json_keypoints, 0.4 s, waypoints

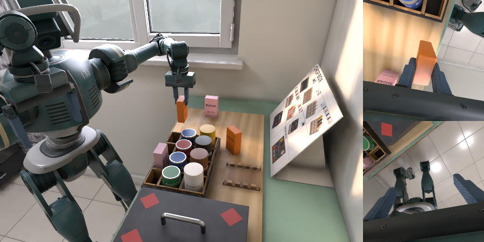R 313 -161 342, 0 0 -100, 0 -100 0, 110. L 262 365 156, 1 -1 -100, -93 -36 0, 30. Base. Camera 832 -353 638, -53 66 -53, 80 60 -5
{"right": {"points": [313.4, -160.6, 462.1, 313.4, -95.7, 342.1, 313.4, -225.7, 342.2]}, "left": {"points": [261.3, 366.0, 276.1, 238.9, 356.4, 156.0, 285.3, 374.2, 156.2]}, "base": [0.0, 0.0, 0.000]}

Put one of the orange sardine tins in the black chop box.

{"right": {"points": [313.6, -160.8, 462.0, 313.5, -95.8, 342.0, 313.6, -225.8, 342.0]}, "left": {"points": [303.8, 257.0, 281.9, 286.2, 248.9, 161.9, 322.4, 262.6, 162.0]}, "base": [-0.2, 0.0, 0.000]}
